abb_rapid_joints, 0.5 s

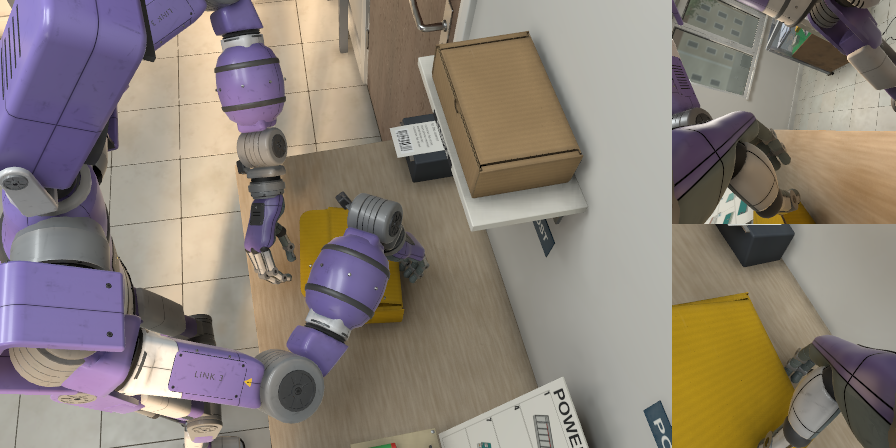R joints 66 15 -60 84 37 -92 32, 489 -29 77, -31 -24 -92, 88 29 -37, 78, tips 15 0 125, 21 93 125, 4 93 126, -13 93 122. L joints 111 42 -142 123 30 7 -13, 306 21 87, 40 -43 -81, 62 78 -11, 32, tips 15 -25 124, 21 -72 125, 4 -74 125, -13 -73 122. Torso joints 511. Base. Camera 323 -522 1214, 7 47 -88, 98 -18 -2
T_ROB_R: MoveAbsJ [66.2,15.1,-60.0,84.4,37.0,-92.4,31.8], vmax, fine, tool0;
T_ROB_R: g_MoveTo 77.9;
T_ROB_R: Set_thumb [15.1,0.4,125.1];
T_ROB_R: Set_index [20.9,93.4,125.2];
T_ROB_R: Set_middle [4.2,93.4,125.5];
T_ROB_R: Set_ring [-12.6,93.0,121.7];
T_ROB_L: MoveAbsJ [111.0,41.8,-141.9,123.5,29.9,6.9,-13.3], vmax, fine, tool0;
T_ROB_L: g_MoveTo 32.5;
T_ROB_L: Set_thumb [15.1,-25.5,123.6];
T_ROB_L: Set_index [21.3,-72.1,124.8];
T_ROB_L: Set_middle [4.5,-73.8,125.1];
T_ROB_L: Set_ring [-12.7,-72.8,121.7];
Set_torso [511.0];
Set_base [0.0,0.0,0.0];

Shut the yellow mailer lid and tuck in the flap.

T_ROB_R: MoveAbsJ [67.1,13.8,-60.1,81.6,38.3,-93.2,30.3], vmax, fine, tool0;
T_ROB_R: g_MoveTo 57.7;
T_ROB_R: Set_thumb [15.3,11.8,126.0];
T_ROB_R: Set_index [20.9,82.4,126.2];
T_ROB_R: Set_middle [4.2,88.4,125.5];
T_ROB_R: Set_ring [-12.6,85.2,121.7];
T_ROB_L: MoveAbsJ [114.1,34.9,-145.7,114.3,20.3,20.7,3.1], vmax, fine, tool0;
T_ROB_L: g_MoveTo 27.3;
T_ROB_L: Set_thumb [14.5,-24.3,124.6];
T_ROB_L: Set_index [21.3,-69.2,126.0];
T_ROB_L: Set_middle [4.5,-68.8,125.2];
T_ROB_L: Set_ring [-12.7,-70.1,121.7];
